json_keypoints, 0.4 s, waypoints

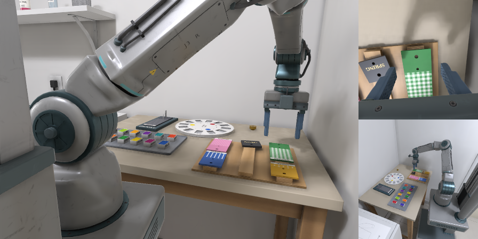R 412 -415 60, -1 -1 -100, -14 -99 1, 72. Base. Camera -296 -246 255, 96 18 -23, 19 -98 1
{"arm": {"points": [412.8, -414.0, 179.9, 418.5, -369.3, 59.6, 405.4, -460.4, 60.3]}, "base": [0.0, 0.0, 0.000]}

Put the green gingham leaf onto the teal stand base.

{"arm": {"points": [412.7, -412.3, 159.9, 418.3, -367.4, 39.7, 405.3, -458.4, 40.2]}}
